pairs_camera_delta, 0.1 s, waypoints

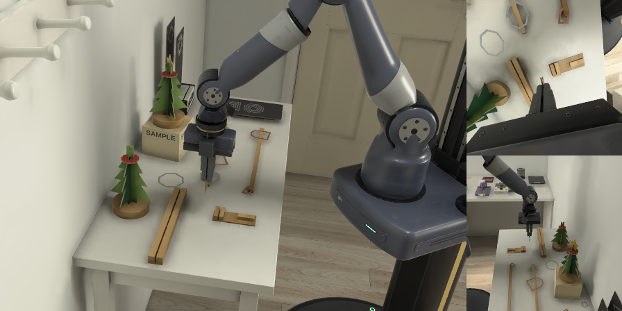R -61 47 1372, -8 85 51, 98 15 -10, 2. Base. Camera 867, 8 -85 -52

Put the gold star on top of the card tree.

position x=-52 y=-43 z=-23 rotation rx=-0.2 ry=+2.3 rz=+1.3 grip=-2 | base forward=+0 left=+0 turn_left=+0.0
